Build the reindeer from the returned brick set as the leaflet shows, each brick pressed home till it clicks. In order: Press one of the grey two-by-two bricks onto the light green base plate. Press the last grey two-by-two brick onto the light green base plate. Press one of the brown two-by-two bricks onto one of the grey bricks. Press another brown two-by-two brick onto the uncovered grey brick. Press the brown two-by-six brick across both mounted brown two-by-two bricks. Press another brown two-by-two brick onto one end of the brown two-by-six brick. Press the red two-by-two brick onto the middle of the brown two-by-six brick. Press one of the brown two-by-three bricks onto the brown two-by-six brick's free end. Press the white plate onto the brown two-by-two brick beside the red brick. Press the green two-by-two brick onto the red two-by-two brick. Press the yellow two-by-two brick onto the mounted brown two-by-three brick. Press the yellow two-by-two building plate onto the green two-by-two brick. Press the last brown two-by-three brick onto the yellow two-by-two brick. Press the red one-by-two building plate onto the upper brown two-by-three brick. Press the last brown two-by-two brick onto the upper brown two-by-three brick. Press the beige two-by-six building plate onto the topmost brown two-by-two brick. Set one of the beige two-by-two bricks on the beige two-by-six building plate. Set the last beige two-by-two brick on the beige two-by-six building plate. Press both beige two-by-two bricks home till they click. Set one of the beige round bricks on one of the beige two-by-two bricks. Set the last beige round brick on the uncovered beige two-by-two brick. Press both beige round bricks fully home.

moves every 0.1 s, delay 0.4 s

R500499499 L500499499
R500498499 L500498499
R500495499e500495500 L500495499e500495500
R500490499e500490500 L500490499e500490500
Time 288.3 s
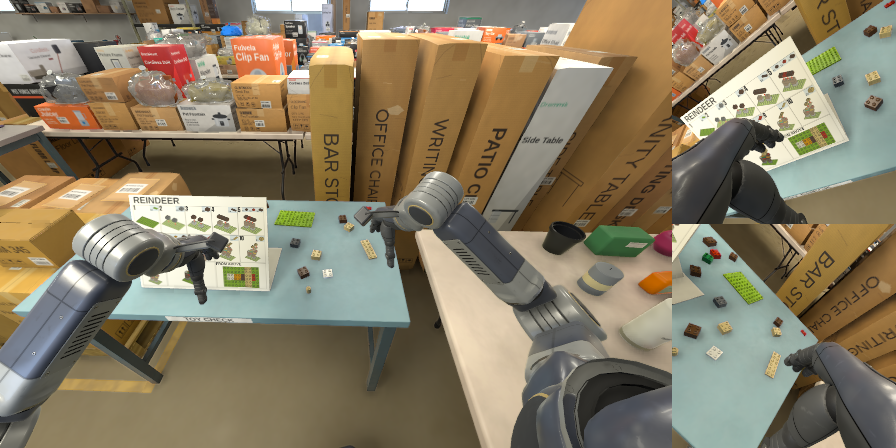C541 R528604353500600500481500598096t515488623i521606624m504606625r487607622l472604602e593596300 L430607331500600500519500402096t515512623i521394624m504394625r487393622l472396602e389598259 E489541

R500485499e500485500 L500485499e500485500
R500481498e499482500 L500481498e500482501
R500477499e499479502 L500477499e500479502
R500475499e499478503 L501475499e500478503
R501477499e499479501 L501477499e500479502
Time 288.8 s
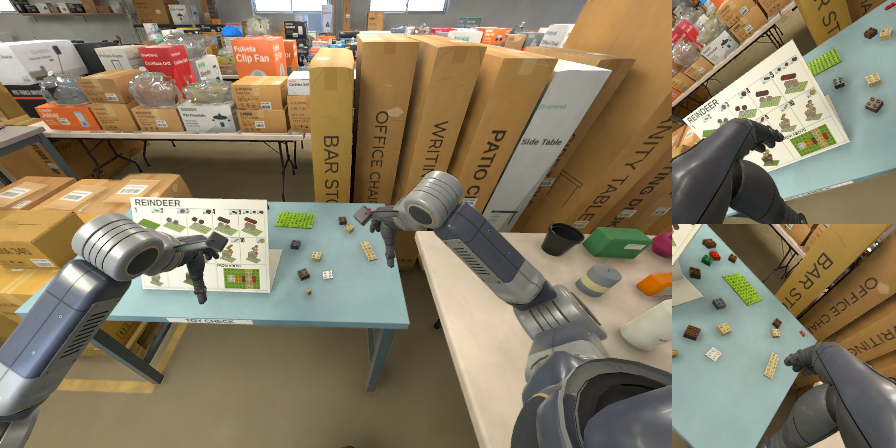C541 R528604353500600500481500598096t515488623i521606624m504606625r487607622l472604602e594596300 L430606331500600500519500402096t515512623i521394624m504394625r487393622l472396602e388598259 E489541

R501479499e500479500 L500479499e500479501
R500479499e500480500 L500479499e500480500
R500479499e499480500 L500479499e500480500
R500479498e500480500 L501479499e500480500
R500479498e500479500 L500479499e500479501
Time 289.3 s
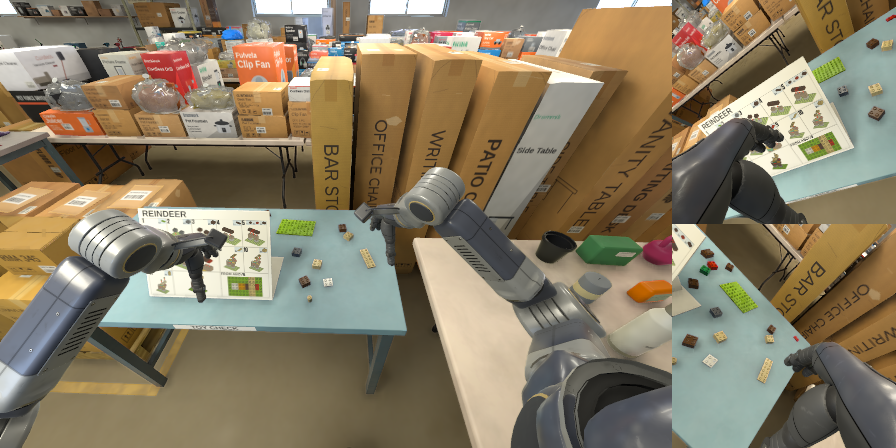C541 R528603353500600500481500598096t515488623i521606624m504606625r487607622l472604602e593595301 L430605331500600500519500402096t515512623i521394624m504394625r487393622l472396602e388597260 E489541

R500480499e500480500 L500480499e500480500
R501479499e500480500 L500479498e500480500
R501478499e500479501 L501478498e500480501
R500480499e500480501 L500480499e500480501
R500482499e499482500 L500482499e500482500
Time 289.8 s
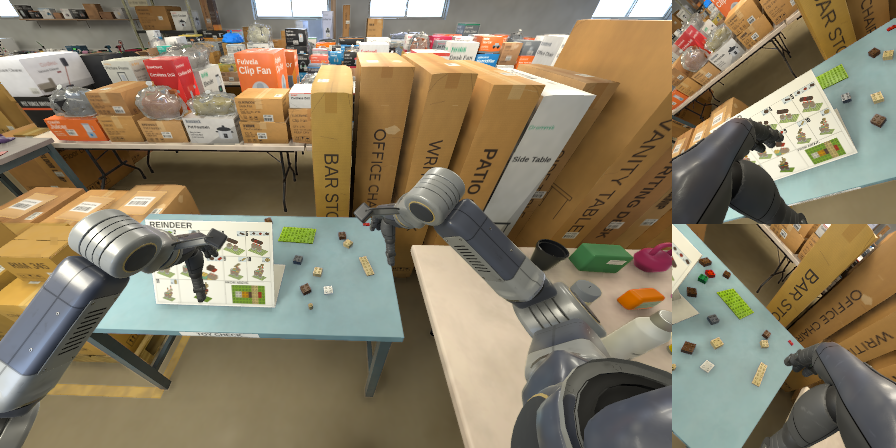C541 R528603353500600500481500598096t515488623i521606624m504606625r487607622l472604602e593595301 L430605331500600500519500402096t515512623i521394624m504394625r487393622l472396602e388597260 E489541

R500481499e499482500 L500481499e501481500
R500479499e499480500 L501479499e501480500
R500478498e500479500 L500478499e500479501
R500480498e500480500 L500480498e500480500
R500480499e500480500 L500480498e500481500
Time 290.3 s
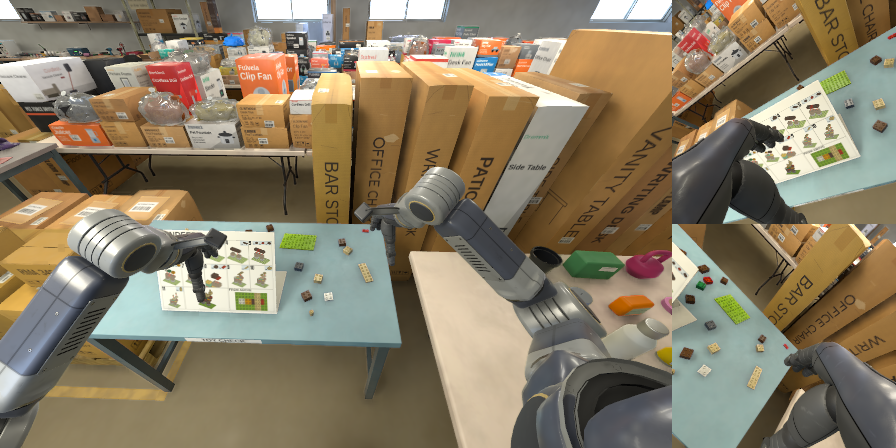C541 R528603353500600500481500598096t515488623i521606624m504606625r487607622l472604602e593596301 L430605331500600500519500402096t515512623i521394624m504394625r487393622l472396602e388598260 E489541

R500480499e500480500 L500480499e500480500
R500479499e500480500 L500479499e500479501
R501480499e500481500 L500480499e500480500
R501483498e500482499 L501483499e501482499
R500487498e500485498 L501487499e501486498
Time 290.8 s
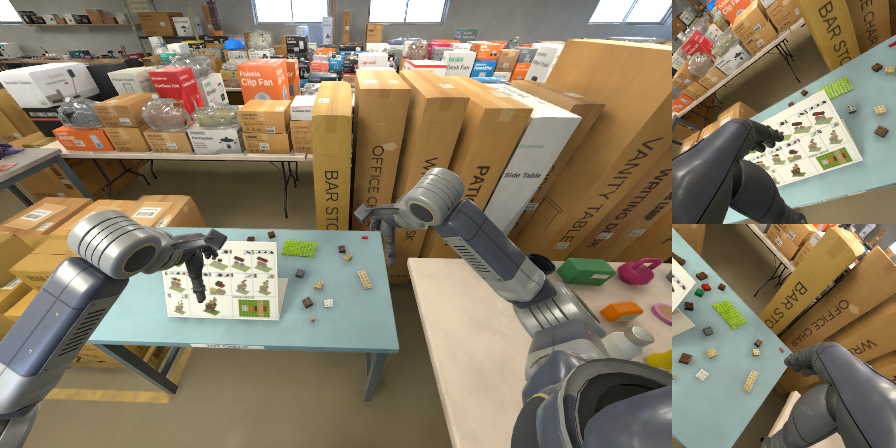C541 R528603353500600500481500598096t515488623i521606624m504606625r487607622l472604602e593596301 L430605331500600500519500402096t515512623i521394624m504394625r487393622l472396602e388599260 E489541

R500492499e499491499 L500492498e501491499
R500496499
L500499499
hold
R500499499
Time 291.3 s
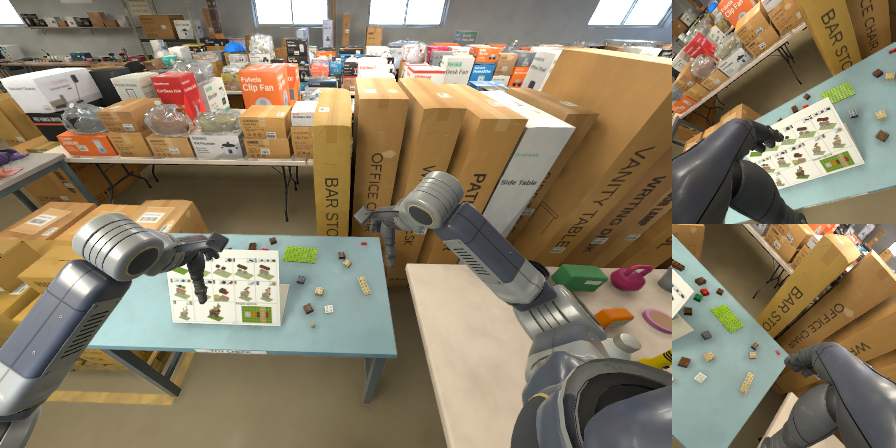C541 R528604353500600500481500598096t515488623i521606624m504606625r487607622l472604602e594597300 L430607331500600500519500402096t515512623i521394624m504394625r487393622l472396602e389599259 E489541

hold
hold
B503502499
B508505498
B513509497
B518512496
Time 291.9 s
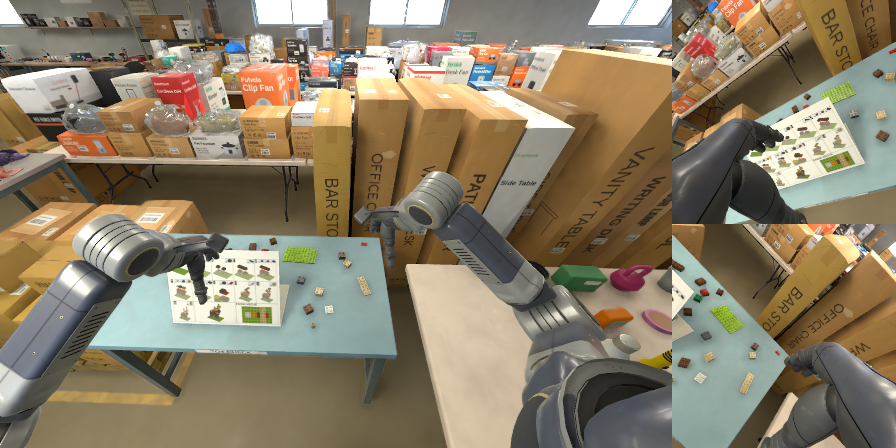C541 R528604353500600500481500598096t515488623i521606624m504606625r487607622l472604602e593596300 L430607331500600500519500402096t515512623i521394624m504394625r487393622l472396602e389599259 E489541

B524515494
B529518493
B532521492
B536524491
B540526490
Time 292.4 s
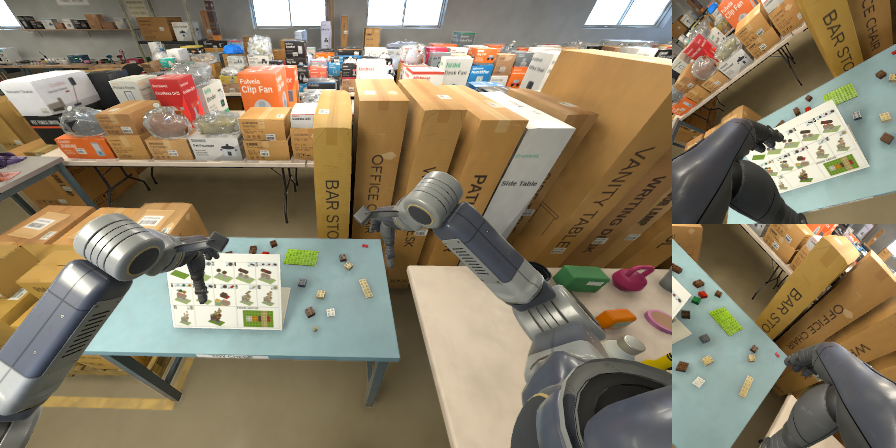C541 R528604354500600500481500598096t515488623i521606624m504606625r487607622l472604602e592596301 L430606332500600500519500402096t515512623i521394624m504394625r487393622l472396602e388599260 E489541

B543528490
B546530489
B549532488
B552533488
B553534487
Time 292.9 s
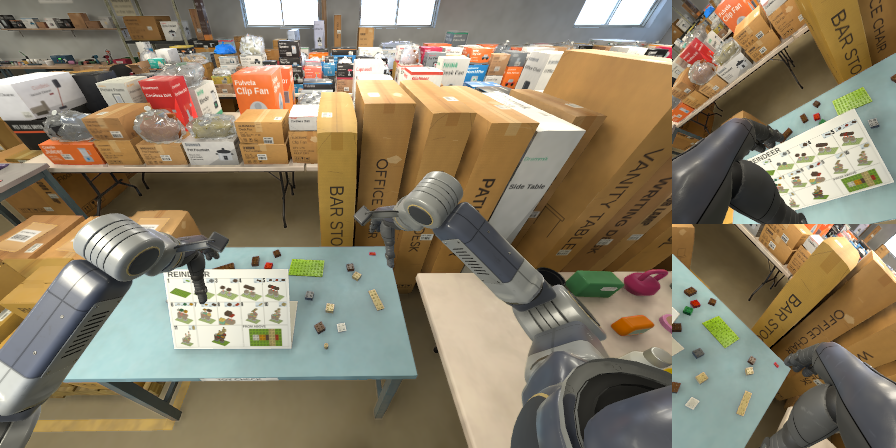C541 R528604353500600500481500598096t515488623i521606624m504606625r487607622l472604602e593596300 L430606332500600500519500402096t515512623i521394624m504394625r487393622l472396602e388599260 E489541

B554535487
B555535487
B555535487
B555535487
B554535487
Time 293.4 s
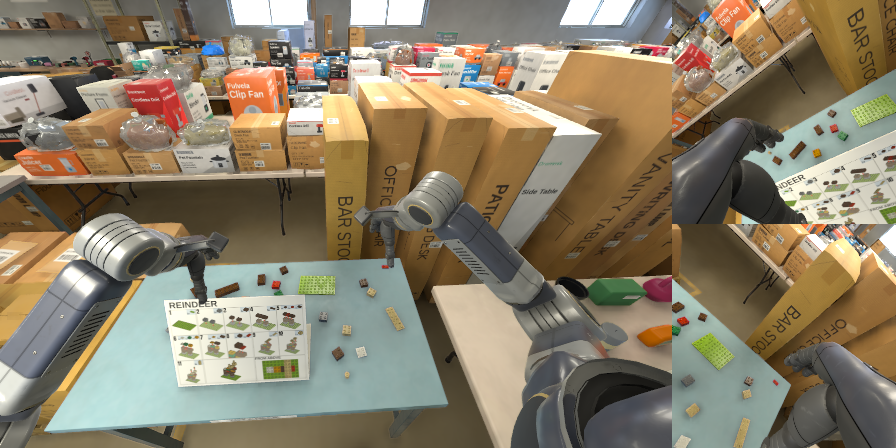C541 R528604353500600500481500598096t515488623i521606624m504606625r487607622l472604602e591596302 L430607332500600500519500402096t515512623i521394624m504394625r487393622l472396602e386598263 E489541

B553534487
B551533487
B549531488
B546529489
B543528490
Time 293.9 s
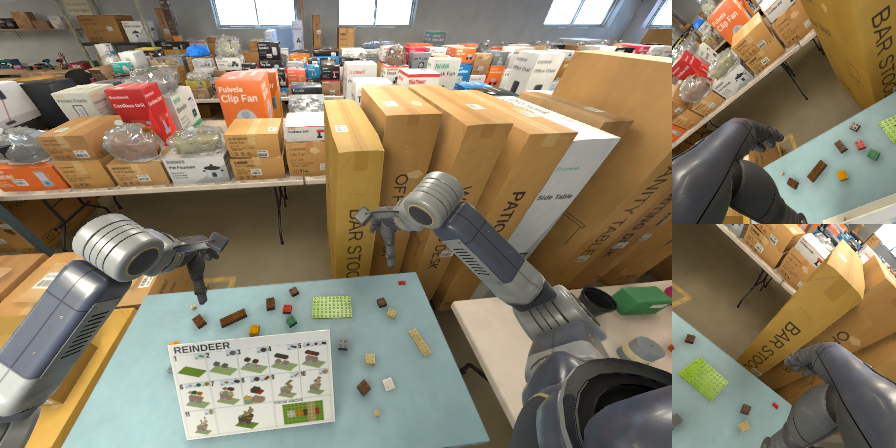C541 R529604353500600500481500598096t515488623i521606624m504606625r487607622l472604602e591596302 L430607331500600500519500402096t515512623i521394624m504394625r487393622l472396602e386598262 E489541

B539526490
B535523491
B531520493
B527517494
B522514494
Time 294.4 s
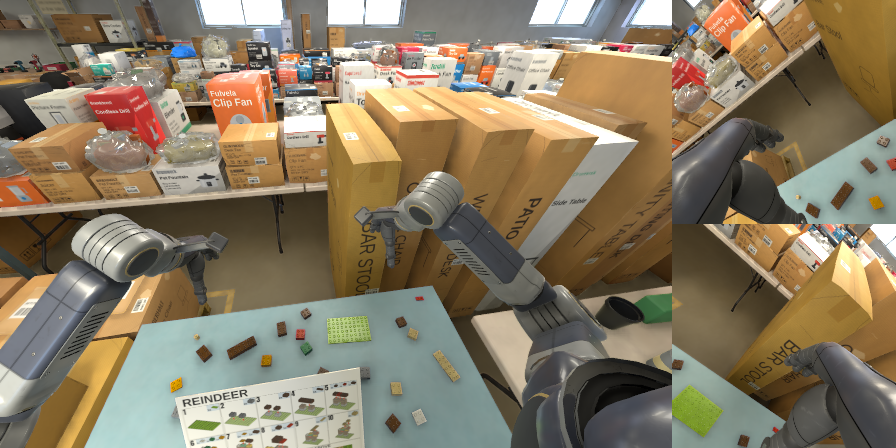C541 R529604353500600500481500598096t515488623i521606624m504606625r487607622l472604602e592596301 L430607331500600500519500402096t515512623i521394624m504394625r487393622l472396602e387598261 E489541

B517511495
B512508497
B507505499
hold
hold
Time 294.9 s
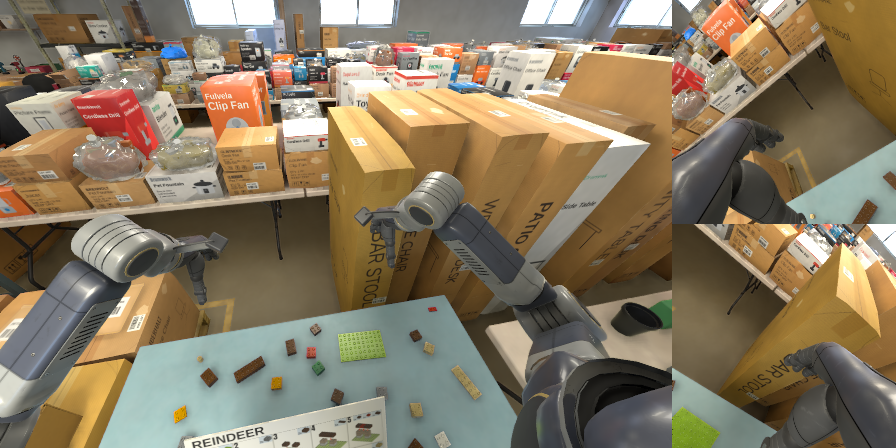C541 R529604353500600500481500598096t515488623i521606624m504606625r487607622l472604602e594596300 L430607331500600500519500402096t515512623i521394624m504394625r487393622l472396602e389598259 E489541

hold
hold
hold
hold
hold
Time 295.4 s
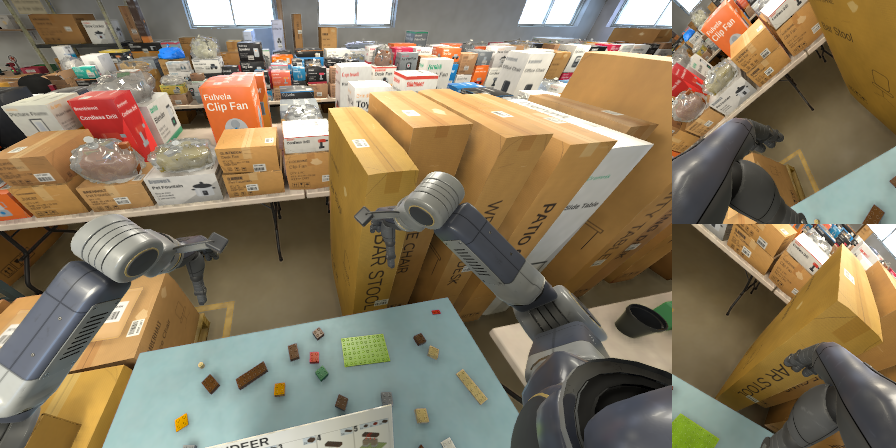C541 R529604352500600500481500598096t515488623i521606624m504606625r487607622l472604602e594596299 L430607331500600500519500402096t515512623i521394624m504394625r487393622l472396602e389598258 E489541

hold
hold
hold
R500500499 L501500499
R500504499e499504501 L500504499e500504501
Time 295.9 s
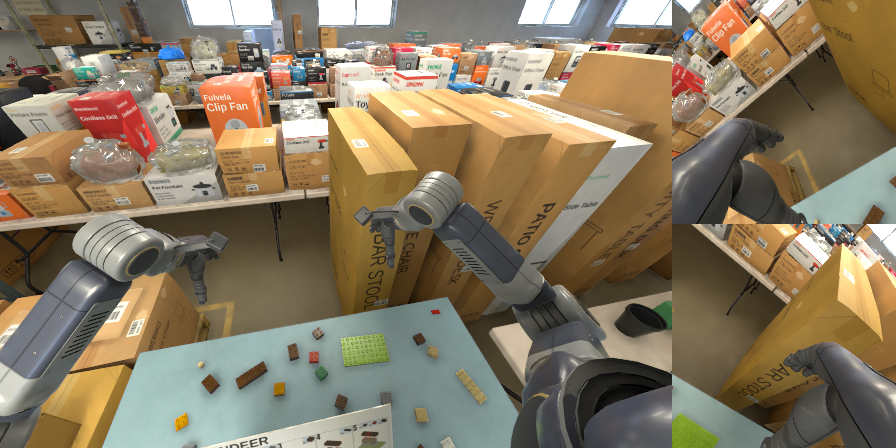C541 R528604353500600500481500598096t515488623i521606624m504606625r487607622l472604602e594596299 L430607331500600500519500402096t515512623i521394624m504394625r487393622l472396602e389598259 E489541

R500510499e499511501 L500510499e500511501
R500516499e500517501 L500516499e500517501
R500521499e500521500 L500521499e501521500
R501526499e500524498 L500526499e501524498
R500525498e500524498 L500525498e501524498
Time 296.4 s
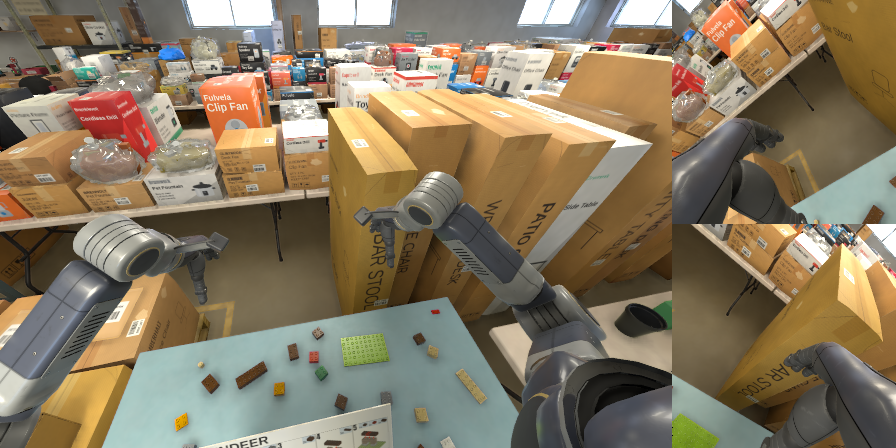C541 R528604353500600500481500598096t515488623i521606624m504606625r487607622l472604602e593596300 L430607331500600500519500402096t515512623i521394624m504394625r487393622l472396602e389599259 E489541

R500521498e499521500 L500521498e501521500
R500519499e499520501 L500518499e500519501
R500519499e499520501 L500519499e500519501
R500519499e499520501 L501519499e500520501
R500519498e500519501 L500519499e500520501
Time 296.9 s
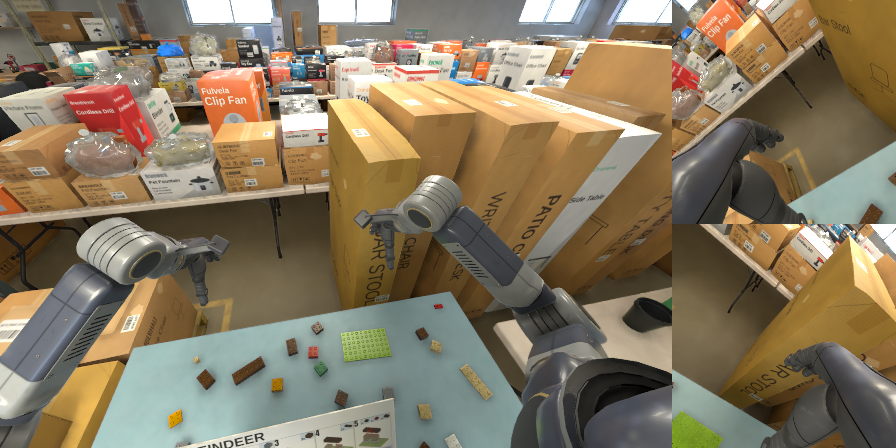C541 R528606353500600500481500598096t515488623i521606624m504606625r487607622l472604602e594598299 L430608331500600500519500402096t515512623i521394624m504394625r487393622l472396602e389601258 E489541

R501519498e500520501 L500519499e500520501
R501519499e500520501 L500520498e500520501
R500521499e499521500 L501521498e501521500
R500520499e499520500 L500519499e501520501
R500517499e499518502 L500517499e500518502
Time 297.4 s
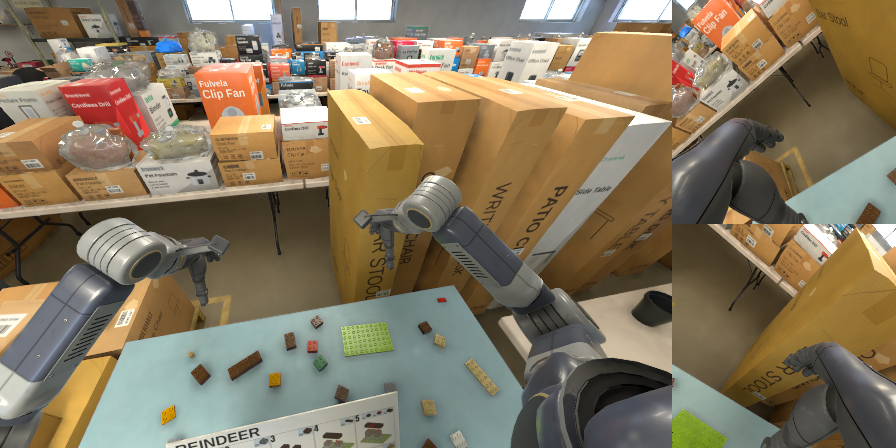C541 R528606353500600500481500598096t515488623i521606624m504606625r487607622l472604602e593597299 L430608331500600500519500402096t515512623i521394624m504394625r487393622l472396602e389600258 E489541

R500512499e500515504 L500513499e499515504
R500506499e500509504 L500506499e499509504
Le500502502
hold
hold
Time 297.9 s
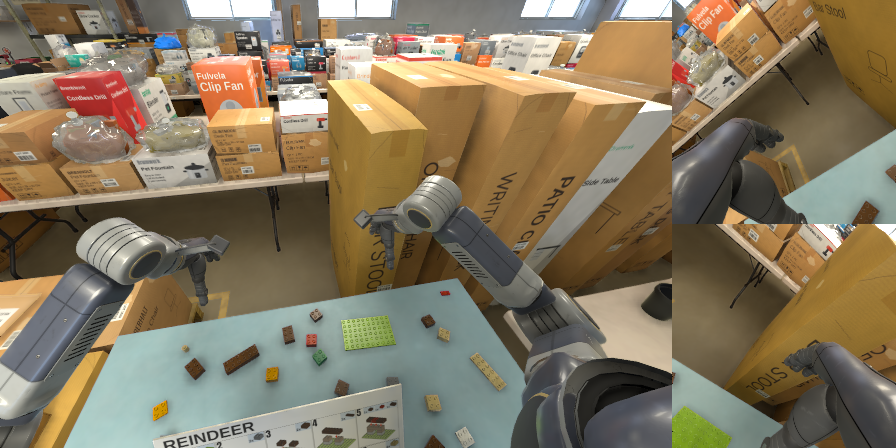C541 R528606353500600500481500598096t515488623i521606624m504606625r487607622l472604602e593597299 L430608331500600500519500402096t515512623i521394624m504394625r487393622l472396602e389600258 E489541

hold
hold
E504508
E514532
R500500498 E527561
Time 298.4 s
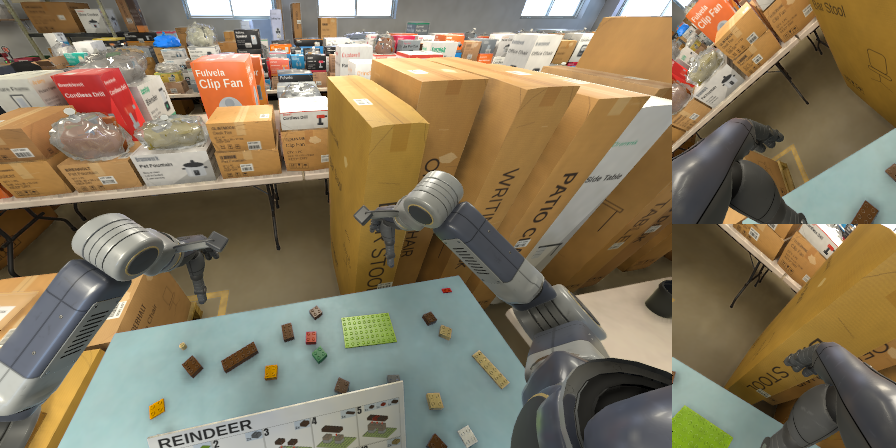C541 R528604353500600500481500598096t515488623i521606624m504606625r487607622l472604602e593596300 L430606331500600500519500402096t515512623i521394624m504394625r487393622l472396602e389598259 E489541

E536583
E538585
E529566
hold
hold
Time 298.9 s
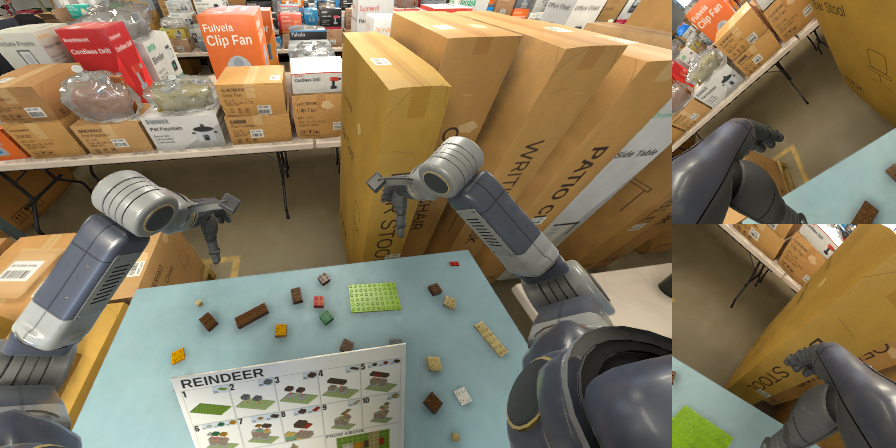C547 R535602353500600500486500599096t515488623i521606624m504606625r487607622l472604602e597594296 L435604336500600500514500401096t515512623i521394624m504394625r487393622l472396602e390596266 E492547

hold
hold
hold
hold
hold
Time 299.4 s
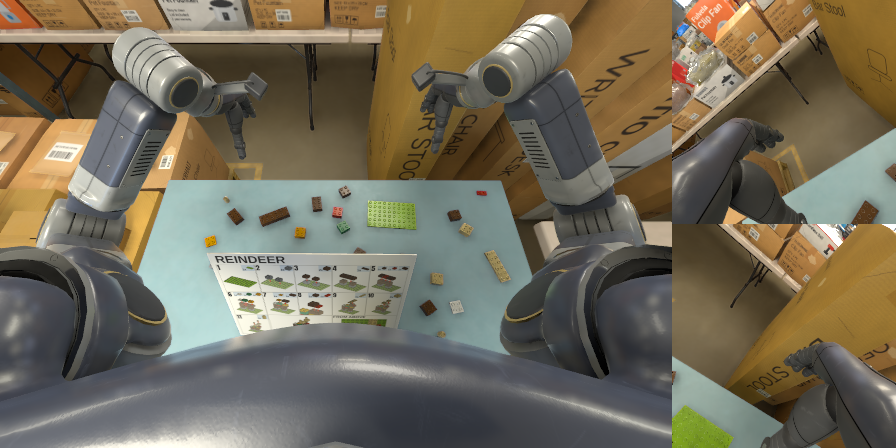C566 R552596352500600500500500600096t515488623i521606624m504606625r487607622l472604602e605588288 L451598350500600500500500400096t515512623i521394624m504394625r487393622l472396602e397590287 E500566

Le495494500
Le487482499
Le482473498
Le482469498
Le485469498
Le486467497
Le491475498
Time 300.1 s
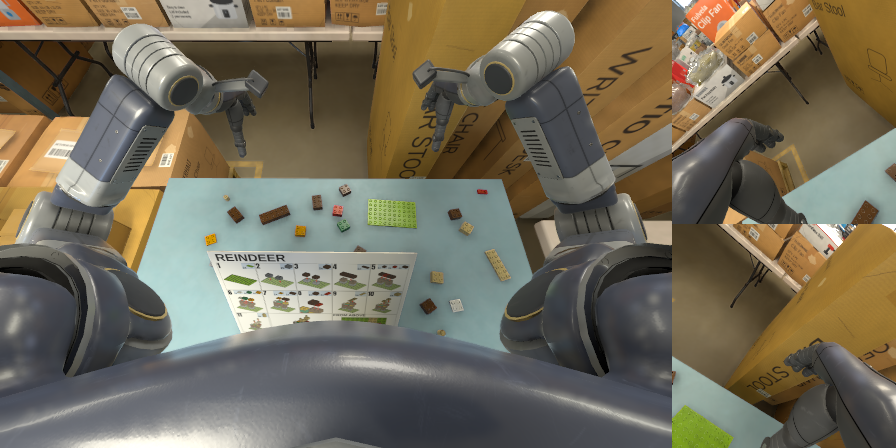C566 R552596352500600500500500600096t515488623i521606624m504606625r487607622l472604602e605588287 L451598350500600500500500400096t515512623i521394624m504394625r487393622l472396602e394586287 E500566

hold
hold
hold
hold
Li501500500r500511501l500502501
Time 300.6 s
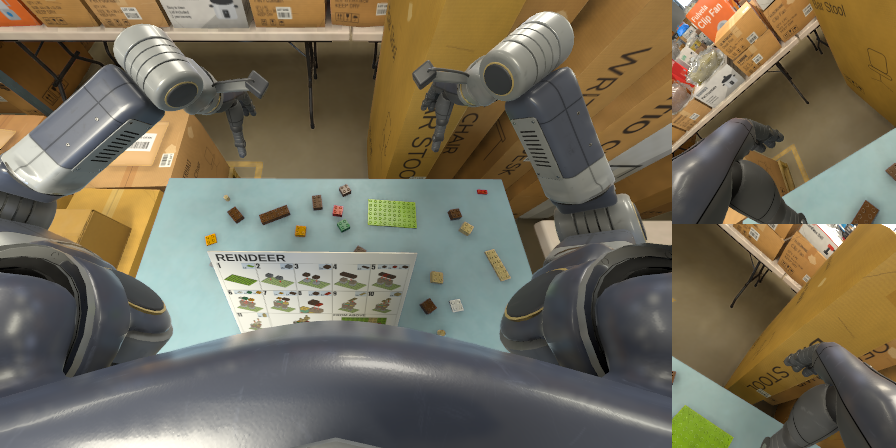C566 R552596352500600500500500600096t515488623i521606624m504606625r487607622l472604602e605588288 L451598350500600500500500400096t515512623i521394624m504394625r487393622l472396602e386570285 E500566

Li502500500m501500500r500542494l502524507
Li502500500m502500500r502564467l506554496
Lr503551448l507561468
Lr502524456l504538454
Lr501504479l502512463
Ll500500483
Lt500499500i501502501m500501500r500499495l501500494
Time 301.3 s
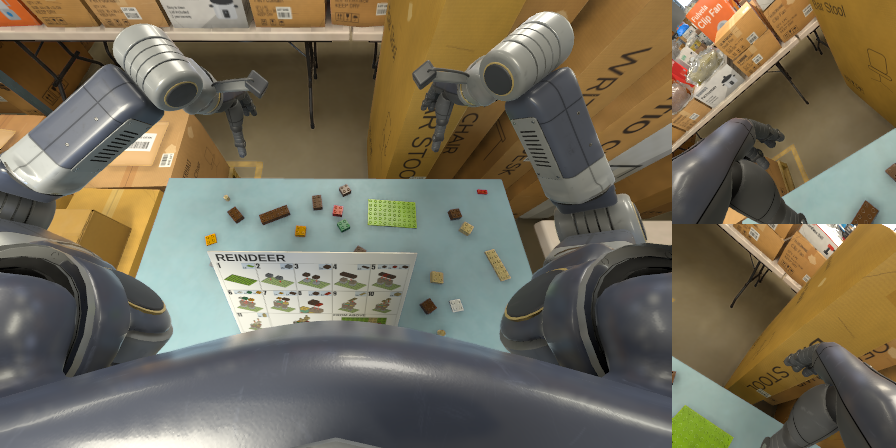C566 R552596352500600500500500600096t515488623i521606624m504606625r487607622l472604602e605588287 L451598350500600500500500400096t515512623i523395624m505394625r488437614l474422609e386570285 E500566

L499501497500502500500t500491501i501512501m500509500
L497502495500506500500t500489501i500514501m500512500
L495504492500510500500t500485501i500512500m500512500r500500499
L492505489501513500500t500488500i500510499m500512500e490506478
L490507487500516500500t500494500i500504500m500510500e489506474
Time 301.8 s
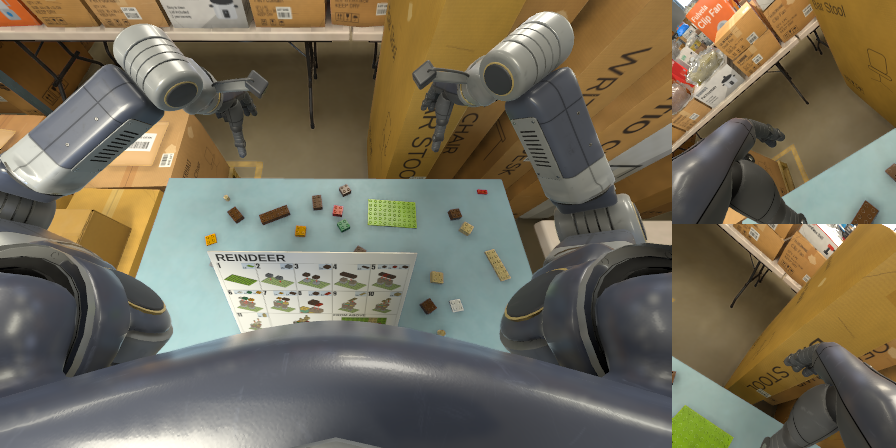C566 R552596352500600500500500600096t515488623i521606624m504606625r487607622l472604602e605588287 L451598350500600500500500400096t515512623i523395624m506394625r490461569l479461560e386570285 E500566

L489507486500518500500t500494500i500505500m500505500e491509472
L489507486500518500500i500502500m501500500e493510473
L490508486500518500500t500490500i500505500m500502500r500500498l500499499e494509474
L490508486500518500500t500499500i500501500m500501500r500500499l500499500
L489508486500518500500m500502500
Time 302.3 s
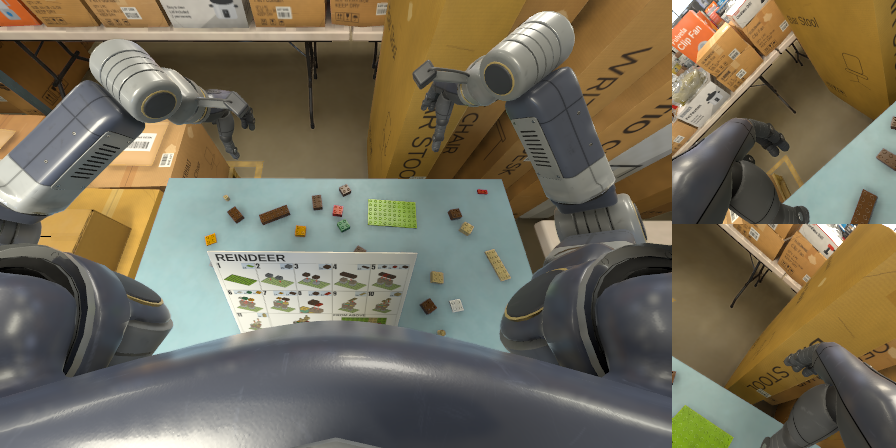C566 R552596352500600500500500600096t515488623i521606624m504606625r487607622l472604602e605588287 L448600346500600500483500401068t515495624i524413625m506410625r490460566l479461559e381573275 E500566

L489509486500519500500r500500501l500500501
L490509486500519500500i500499500
L490508486500518500500
L489508486500518500500
L490509486500519500500
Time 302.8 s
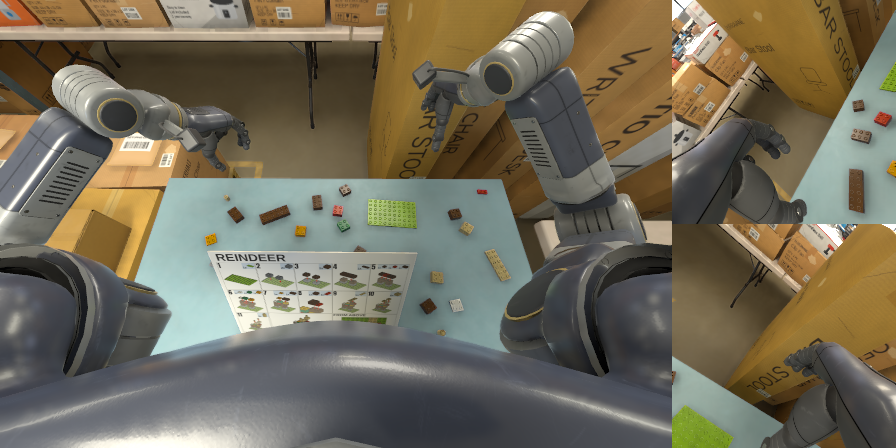C566 R552596352500600500500500600096t515488623i521606624m504606625r487607622l472604602e606588288 L442606338500600500447500415059t515489624i524417625m506415625r490460565l479460559e379578261 E500566

L490509486500519500500
L490509487500518500500e500501495
L490509487500518501500
L490510486500518501500
L491510486500518500500
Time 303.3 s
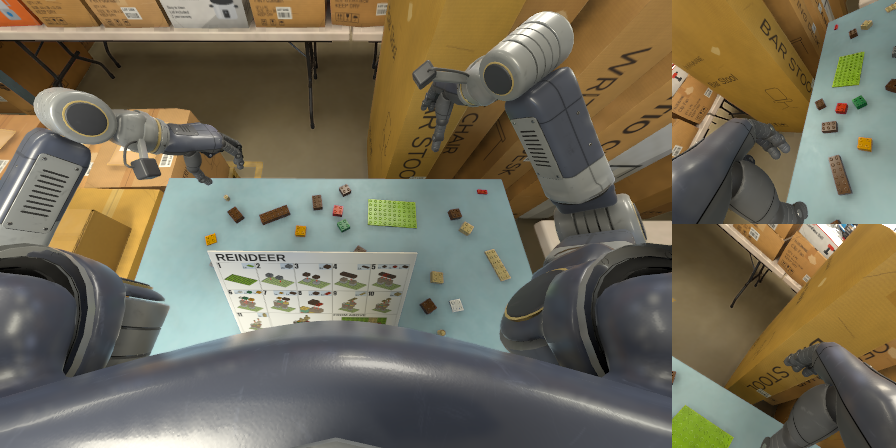C566 R552596352500600500500500600096t515488623i521606624m504606625r487607622l472604602e606588288 L437610332500600500423500436060t515491624i524416625m506415625r490460566l479461560e379583252 E500566

L491509487500519500500
L490509487500519500500
L490510487500518500500e500499503
L491511487500518500500e499497503
L490511487500518501500
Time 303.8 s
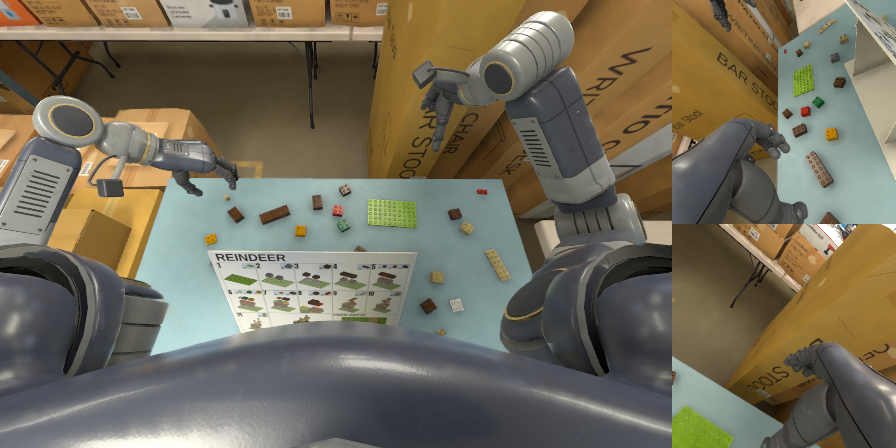C566 R552596352500600500500500600096t515488623i521606624m504606625r487607622l472604602e606588288 L431616325500600500406500467060t515491624i524416625m506415625r490460566l479461560e380585249 E500566

L490511486500518501500
L486516481499514500500
L480524474499507500500
L476531469500502500500e505508468
L476535469
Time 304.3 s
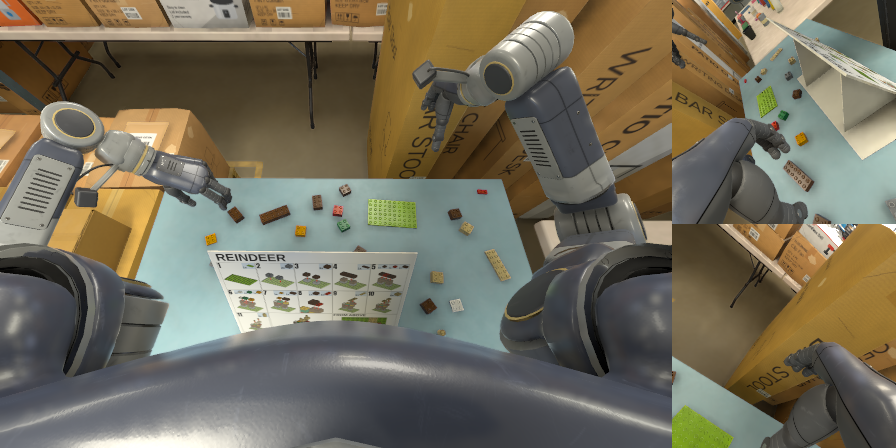C566 R552596352500600500500500600096t515488623i521606624m504606625r487607622l472604602e606588288 L425622317500600501400500506060t515491624i524416625m506415625r490460566l479461560e380585250 E500566

L480540474
L486545481
L490547487e510513491
R501500500 L494546491e508511498
L497541494
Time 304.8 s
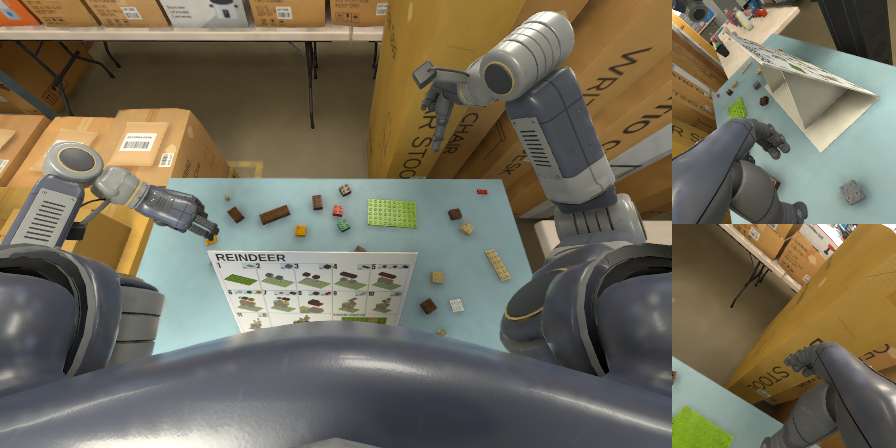C566 R552596352500600500500500600096t515488623i521606624m504606625r487607622l472604602e606588288 L414637304501600500402501519060t515491624i524416625m506415625r490460566l479461560e383589237 E500566

L499534497
L500521498
L500507499
hold
hold
